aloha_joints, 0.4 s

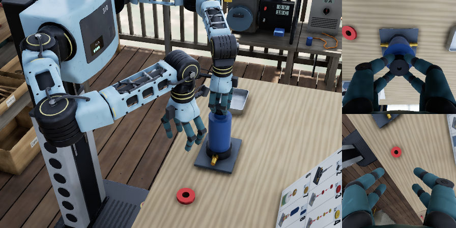R joints 83 54 -78 107 88 -97 81, 460 -220 274, 0 0 -100, 88 -47 0, 54, tips 19 -35 131, 19 35 131, -19 35 131, -19 -35 131. L joints 89 15 -96 79 90 -83 -27, 503 22 206, 0 0 -100, 2 100 0, 15, tips 19 16 130, 19 -15 131, -19 -14 130, -19 15 130. Torso joints 765. Base. Camera 739 -1009 1017, -29 73 -62, 94 34 -4
[1.548, 0.261, -1.684, 1.374, 1.568, -1.451, -0.474, 0.13, 0.019, 0.016, 0.130, 0.019, -0.015, 0.131, -0.019, -0.014, 0.130, -0.019, 0.015, 0.130, 1.457, 0.945, -1.368, 1.876, 1.538, -1.697, 1.414, 0.48, 0.019, -0.035, 0.131, 0.019, 0.035, 0.131, -0.019, 0.035, 0.131, -0.019, -0.035, 0.131, 0.765, 0.000, 0.000, 0.000]

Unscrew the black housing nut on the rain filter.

[1.555, 0.260, -1.695, 1.380, 1.574, -1.446, 0.579, 0.00, 0.019, 0.006, 0.127, 0.019, 0.001, 0.124, -0.019, 0.001, 0.124, -0.019, -0.001, 0.124, 1.453, 0.947, -1.368, 1.879, 1.535, -1.695, 1.414, 0.48, 0.019, -0.036, 0.131, 0.019, 0.035, 0.132, -0.019, 0.035, 0.132, -0.019, -0.035, 0.132, 0.767, 0.000, 0.000, 0.000]
